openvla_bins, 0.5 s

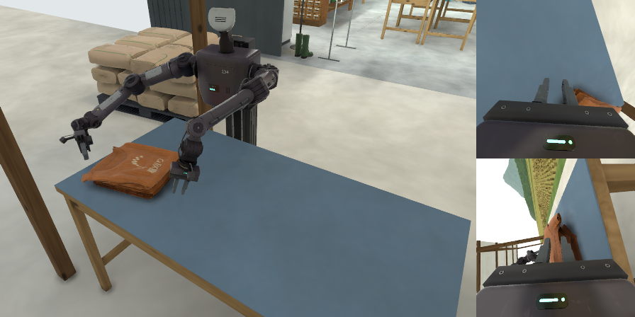R -727 -15 1584, 41 71 -57, -10 66 75, 20. L -239 129 1334, -33 81 49, -93 -18 -32, 25. Base. Camera 962, -1 -82 -57

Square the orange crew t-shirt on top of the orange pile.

132 148 115 136 126 131 79 128 128 128 128 128 128 59 128 128 128
